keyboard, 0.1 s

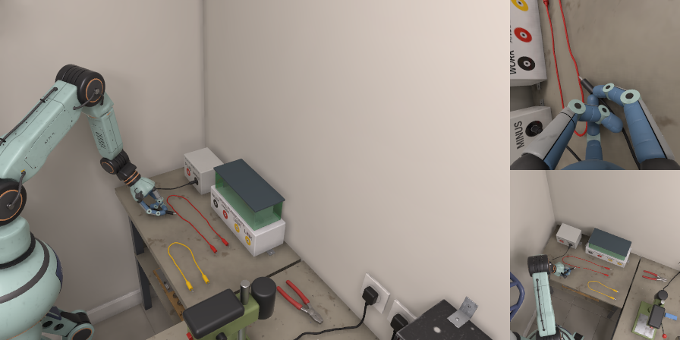R -278 1033 1152, 66 73 -17, -71 68 18, 14, tips 0 29 103, 8 0 143, -8 1 143. Camera 1047, 3 58 81, 100 -6 0

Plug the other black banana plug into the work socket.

> x14
